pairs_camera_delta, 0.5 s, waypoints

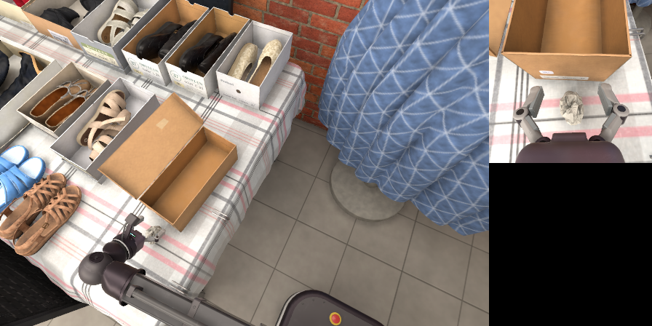R -267 180 829, 40 -34 85, 87 43 -24, 67. Camera 883, -3 -44 -90

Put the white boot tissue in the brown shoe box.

position x=-8 y=+28 z=+30 rotation rx=-14.2 ry=-7.0 rz=+3.9
